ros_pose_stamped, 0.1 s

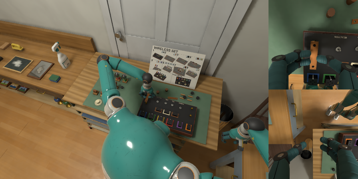R 394 -307 214, 0 0 -100, -48 88 0, 36, tips 0 -27 146, 12 26 147, -12 26 147. L 325 270 108, -1 0 -100, 44 -90 -1, 12, tips 0 16 129, 12 -13 131, -12 -13 131. Base. Camera -109 -166 1118, 34 46 -82, 72 -68 -8
right_pose: {position: {x: 0.3944, y: -0.3071, z: 0.2137}, orientation: {x: -0.247, y: 0.969, z: 0.000, w: 0.002}}
right_gripper: {position: 0.0359}
right_thumb: {thumb_x: 0.0000, thumb_y: -0.0270, thumb_z: 0.1455}
right_index: {index_x: 0.0115, index_y: 0.0260, index_z: 0.1470}
right_middle: {middle_x: -0.0115, middle_y: 0.0260, middle_z: 0.1470}
left_pose: {position: {x: 0.3255, y: 0.2698, z: 0.1079}, orientation: {x: -0.974, y: -0.227, z: 0.004, w: 0.003}}
left_gripper: {position: 0.0121}
left_thumb: {thumb_x: 0.0000, thumb_y: 0.0162, thumb_z: 0.1292}
left_index: {index_x: 0.0115, index_y: -0.0130, index_z: 0.1305}
left_middle: {middle_x: -0.0115, middle_y: -0.0131, middle_z: 0.1306}
base: {forward: 0.0000, left: 0.0000, turn_left: 0.000}

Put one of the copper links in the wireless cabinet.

right_pose: {position: {x: 0.3944, y: -0.3068, z: 0.2143}, orientation: {x: -0.247, y: 0.969, z: -0.001, w: 0.003}}
right_gripper: {position: 0.0362}
right_thumb: {thumb_x: 0.0000, thumb_y: -0.0270, thumb_z: 0.1460}
right_index: {index_x: 0.0115, index_y: 0.0264, index_z: 0.1470}
right_middle: {middle_x: -0.0115, middle_y: 0.0264, middle_z: 0.1470}
left_pose: {position: {x: 0.3234, y: 0.2678, z: 0.0949}, orientation: {x: -0.974, y: -0.227, z: 0.006, w: 0.001}}
left_gripper: {position: 0.0000}
left_thumb: {thumb_x: 0.0000, thumb_y: 0.0135, thumb_z: 0.1276}
left_index: {index_x: 0.0115, index_y: -0.0108, index_z: 0.1293}
left_middle: {middle_x: -0.0115, middle_y: -0.0110, middle_z: 0.1290}
base: {forward: 0.0000, left: 0.0001, turn_left: 0.000}
